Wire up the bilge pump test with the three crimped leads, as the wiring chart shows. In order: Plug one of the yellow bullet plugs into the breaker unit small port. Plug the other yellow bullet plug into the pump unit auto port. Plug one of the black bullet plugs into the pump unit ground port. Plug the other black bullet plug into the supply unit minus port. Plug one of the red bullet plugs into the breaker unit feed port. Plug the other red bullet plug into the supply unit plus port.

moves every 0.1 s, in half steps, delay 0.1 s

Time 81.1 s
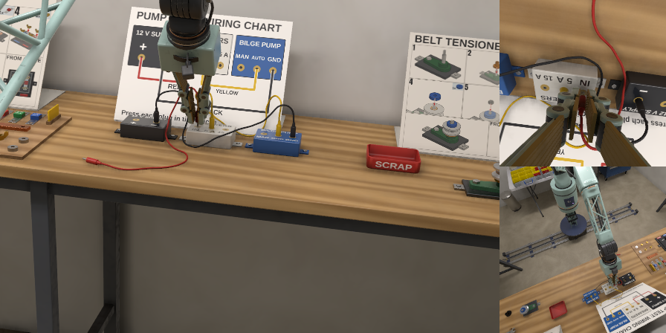C522 R479627647506587549401500512010e460490507

R501514498
R499518497
R499520497
R499524497
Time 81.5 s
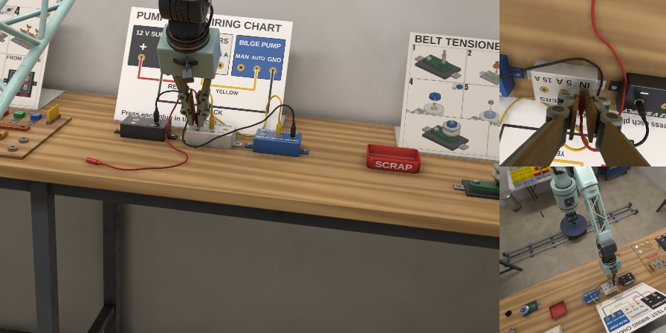C522 R479629647506586551401500512010e460490507

R501526498
R501532496
R499534496
R499534496
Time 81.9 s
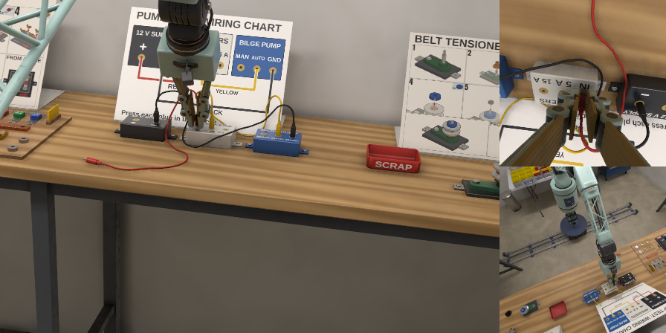C522 R479630647506585552401500512010e460491507

hold
hold
R499514497
R501504498
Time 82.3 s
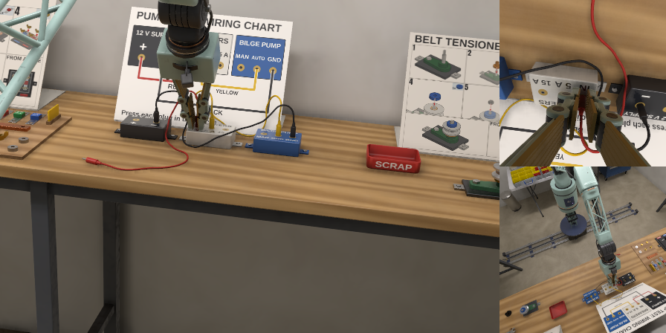C522 R479630647506585552401500512010e460491507

R500498500
R501496498
R501494498
hold
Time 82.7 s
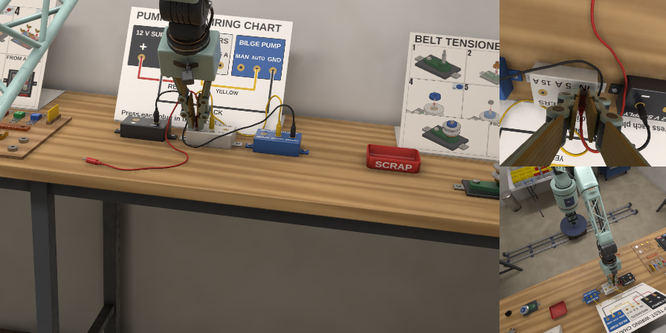C522 R479630647506586550401500512010e460491508

hold
R500500500
hold
hold
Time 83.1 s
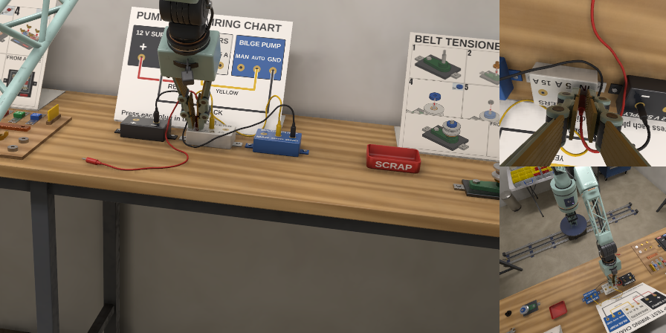C522 R479630647506587550401500512010e460492508

hold
R500500500500500500512
hold
hold
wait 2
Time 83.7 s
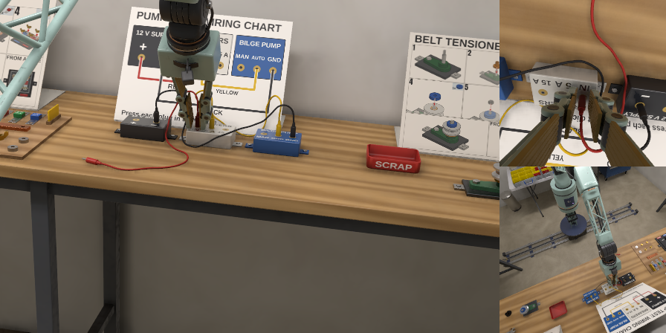C522 R479630647506587550401500512023e460492508

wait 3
R500490494
R498476487
R493462477496506505500
R489458471492512512500
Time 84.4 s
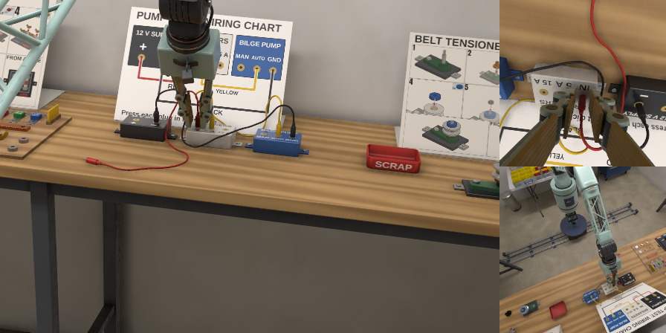C522 R479627645506587550401500513023e460487505

R488460468487518519500
R486458466485522525500
R481464462484524528500
R479470461483524530500
